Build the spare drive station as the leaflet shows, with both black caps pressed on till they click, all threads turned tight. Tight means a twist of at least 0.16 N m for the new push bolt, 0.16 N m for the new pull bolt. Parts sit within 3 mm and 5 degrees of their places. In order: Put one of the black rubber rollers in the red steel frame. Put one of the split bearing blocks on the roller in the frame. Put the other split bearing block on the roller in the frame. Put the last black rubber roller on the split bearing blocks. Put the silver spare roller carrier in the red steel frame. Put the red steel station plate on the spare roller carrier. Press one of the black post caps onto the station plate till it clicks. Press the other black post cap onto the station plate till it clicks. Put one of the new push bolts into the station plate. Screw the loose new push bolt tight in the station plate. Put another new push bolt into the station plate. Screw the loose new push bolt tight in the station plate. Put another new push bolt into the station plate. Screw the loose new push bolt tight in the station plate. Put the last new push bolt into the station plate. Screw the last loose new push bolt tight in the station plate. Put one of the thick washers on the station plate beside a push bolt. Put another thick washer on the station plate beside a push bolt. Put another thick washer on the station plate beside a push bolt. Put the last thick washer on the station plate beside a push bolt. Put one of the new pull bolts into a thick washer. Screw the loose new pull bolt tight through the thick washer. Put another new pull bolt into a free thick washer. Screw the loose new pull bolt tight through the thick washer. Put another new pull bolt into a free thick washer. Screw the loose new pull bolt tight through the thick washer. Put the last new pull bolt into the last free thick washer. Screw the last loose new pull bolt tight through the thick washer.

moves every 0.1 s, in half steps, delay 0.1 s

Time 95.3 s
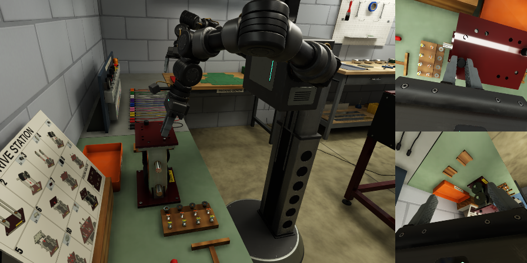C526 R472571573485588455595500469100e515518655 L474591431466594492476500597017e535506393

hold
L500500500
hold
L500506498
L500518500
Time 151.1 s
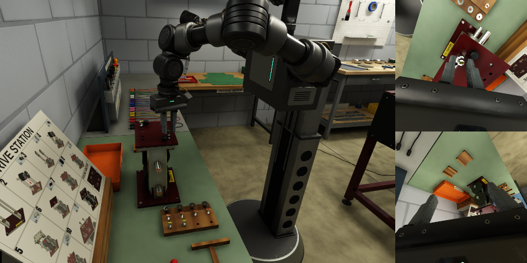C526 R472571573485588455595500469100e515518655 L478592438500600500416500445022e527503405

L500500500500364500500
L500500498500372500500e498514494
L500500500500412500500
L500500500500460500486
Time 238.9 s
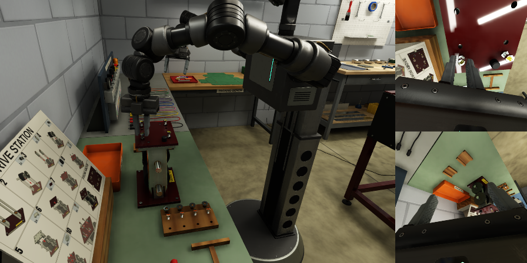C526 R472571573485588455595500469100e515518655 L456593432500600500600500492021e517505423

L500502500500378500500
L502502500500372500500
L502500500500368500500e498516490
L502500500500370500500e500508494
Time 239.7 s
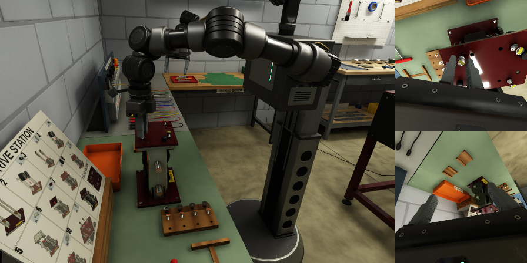C526 R472571573485588455595500469100e515518655 L456593432500600500511500599021e516511421

L500500500500370500500e502492502
L500498502500370500500
L500498502500370500500e500502500
L500500500500372500500e500496502
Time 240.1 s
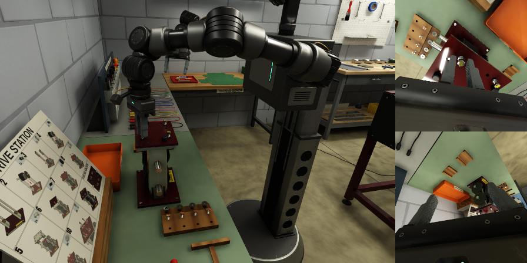C526 R472571573485588455595500469100e515518655 L456593432500600500432500573021e516511421

L500500500500372500500e500494502
L500500500500370500500e500502500
L500500500500370500500e500502500
L500500498500370500500e500500502
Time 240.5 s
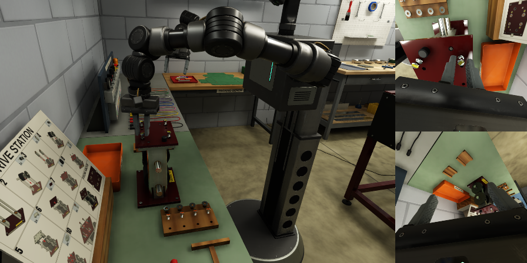C526 R472571573485588455595500469100e515518655 L456593432500600500400500508021e516510421

L500500500500370500500e500498502
L500500500500378500500
L500500500500418500500e498502502
L500500498500462500485
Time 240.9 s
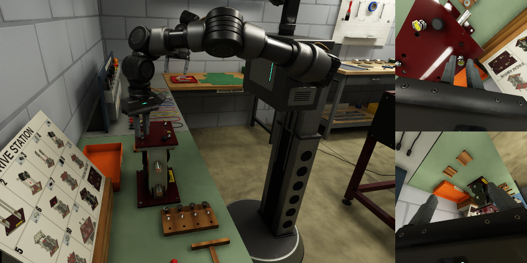C526 R472571573485588455595500469100e515518655 L456593432500600500435500424021e516511421

hold
hold
hold
hold
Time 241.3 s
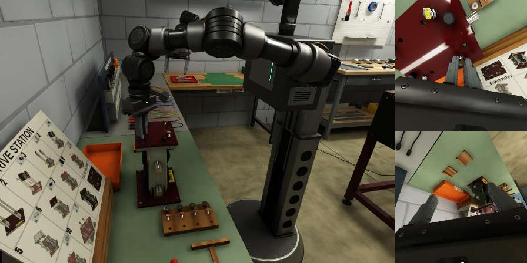C526 R472571573485588455595500469100e515518655 L456593432500600500449500414012e516511421

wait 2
L500500500500550500500
L502500500500600500500
L502500500500632500500
L502500500500634500500
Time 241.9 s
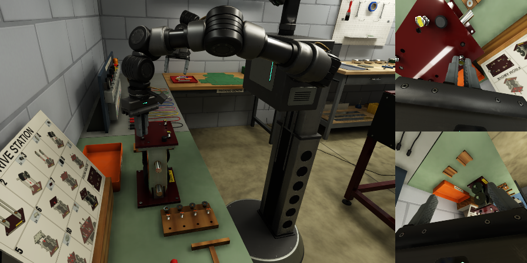C526 R472571573485588455595500469100e515518655 L456593432500600500427500432012e516509421

L502500500500634500500e500492504
L502500498500634500500e500498500
L500500498500634500500e500500500
L500500498500636500500e500500500
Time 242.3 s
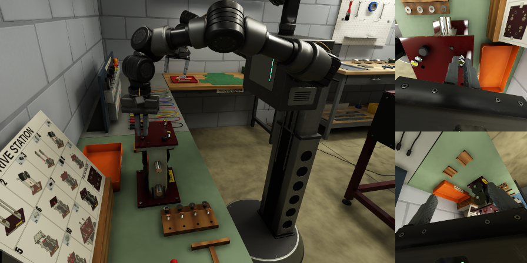C526 R472571573485588455595500469100e515518655 L456593432500600500401500513012e517507422

L500500498500636500500e500502500
L500500498500636500500e500502498
L500500498500634500500e502500498
L500500498500636502500e500502496
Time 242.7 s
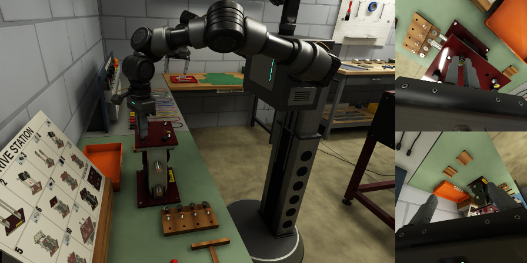C526 R472571573485588455595500469100e515518655 L456593432500600500448500585012e517507422

L500500498500636502500
L500500498500636500500e500498502
L498500500500634500500e500500502
L498500500500634500500e498506500
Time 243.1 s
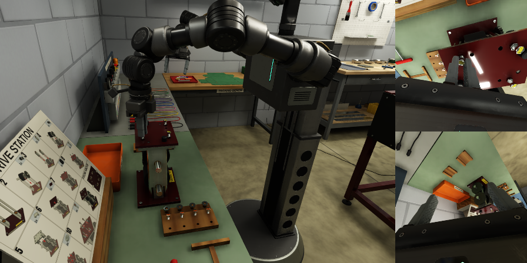C526 R472571573485588455595500469100e515518655 L456593432500600500523500597012e517506422

L498500500500634500500e502502498
L498500500500636500500e502502498
L498500500500636500500
L500500500500628500500
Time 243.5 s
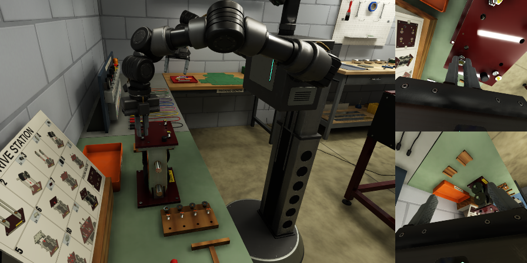C526 R472571573485588455595500469100e515518655 L456593432500600500594500534012e517507422

L500500500500588500500
L500500500500542500500
hold
hold
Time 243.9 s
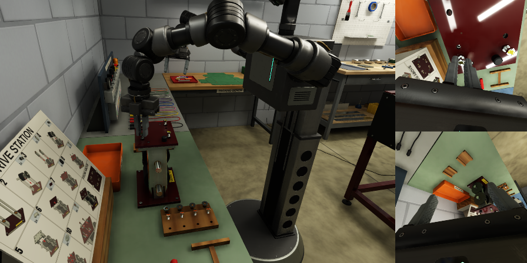C526 R472571573485588455595500469100e515518655 L456593432500600500597500476013e517504423

hold
L502500500500484500510
L502500500500472500508
L502500500500474500500
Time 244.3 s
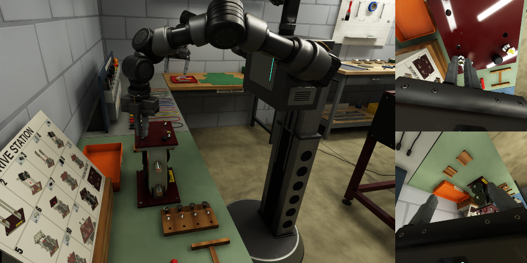C526 R472571573485588455595500469100e515518655 L456593432500600500597500475013e517504423

hold
hold
hold
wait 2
L502476498500490500500
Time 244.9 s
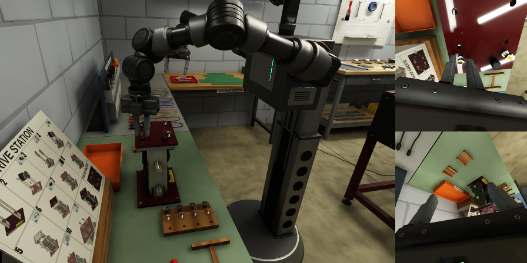C526 R472571573485588455595500469100e515518655 L456593432500600500599500488021e517505423

L510456498500476500500
L532450493500452500500
L560468488500434500513
L577490481500418500500
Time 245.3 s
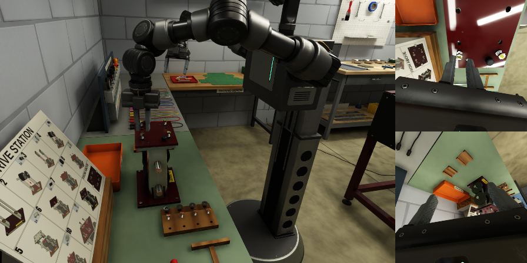C526 R472571573485588455595500469100e515518655 L458587432500600500600500503021e519501421

L585508479500412500500
L585522479498406498500e543510421
L585526481496402496500e540508435
L583528483496400492500e534506451
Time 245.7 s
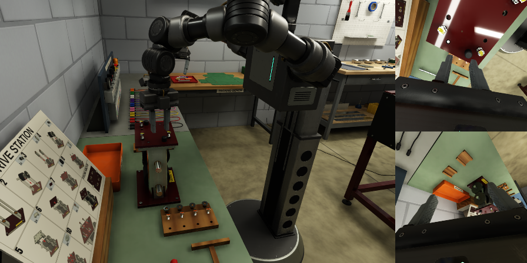C526 R472571573485588455595500469100e515518655 L474587428500600499583501556034e528501405

L587530481494396490500e532504457
L587532479496394488500e532512455
L587534479496390486500e532526449
L583542481500388486500e536540443
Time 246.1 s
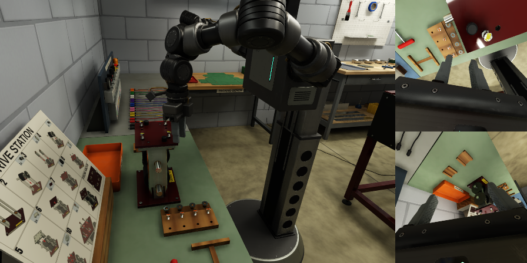C526 R472571573485588455595500469100e515518655 L490593424506600498530500595034e535502395

L577550485503386484500
L566564488505388484500
L556576494509386484500
L542590495510388488500
